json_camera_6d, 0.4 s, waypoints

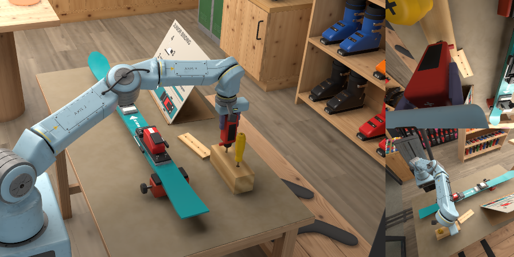R 101 -10 1650, -5 84 55, -92 17 -34, 41. Base. Camera 1069, 5 -84 -55
{"arm": {"position": [0.101, -0.010, 1.650], "rotation": [0.381, 0.521, -0.764, -0.923, 0.172, -0.344], "gripper": 0.041}, "base": [0.000, 0.000, 0.000]}

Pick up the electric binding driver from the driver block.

{"arm": {"position": [0.103, -0.051, 1.624], "rotation": [0.380, 0.521, -0.764, -0.924, 0.170, -0.344], "gripper": 0.032}, "base": [0.000, 0.000, 0.000]}
